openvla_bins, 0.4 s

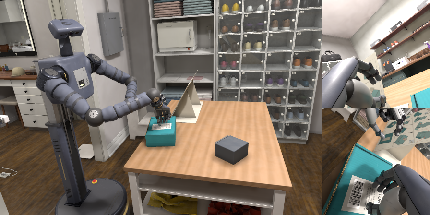R -2 86 1405, 10 94 32, 33 -33 89, 31, tips 15 25 124, 21 71 126, 4 69 125, -12 70 122, -28 72 109. L 8 -22 1562, 88 47 7, -47 84 28, 30, tips 15 -24 124, 23 -69 125, 6 -69 125, -10 -40 66, -22 -39 60. Base. Camera 1523, -7 -93 -36

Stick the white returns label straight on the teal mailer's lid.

104 135 133 128 128 128 80 128 128 128 128 128 128 128 128 128 128 128 128 128 128 128 128 128 128 128 128 128 81 128 128 128 128 128 128 128 128 128 128 128 128 128 128 128 128 128 128
